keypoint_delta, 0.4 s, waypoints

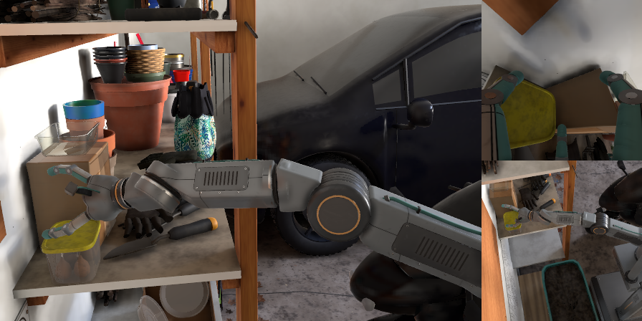R -366 366 886, -88 29 38, 22 -48 85, 130, tips 0 -73 147, 63 36 147, -63 36 146. Camera 516, 0 30 95, 100 2 0

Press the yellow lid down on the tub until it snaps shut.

R500520499t500500500i500500500m500500501
